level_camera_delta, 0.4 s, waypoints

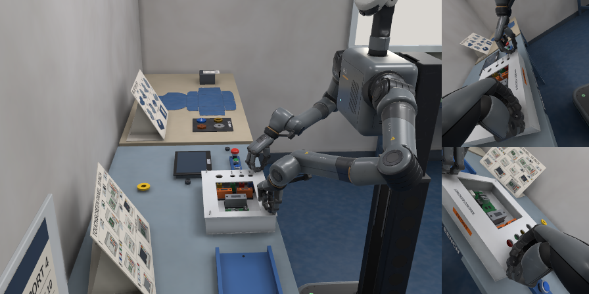R 157 836 1671, 0 100 0, -92 0 -38, 16, tips 16 30 123, 25 64 124, 6 62 124, -13 41 58. L 179 835 1361, 2 100 -1, 37 -2 -93, 16, tips 17 -29 123, 25 -62 124, 6 -62 124, -13 -42 57. Base. Camera 928, 0 41 91, 100 -1 0

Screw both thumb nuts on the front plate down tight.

R498500499500602501485t503512497i499495499m500496498r500501499 L498499501503602499485t500489497i500504499m500505498r500500500 B500500500
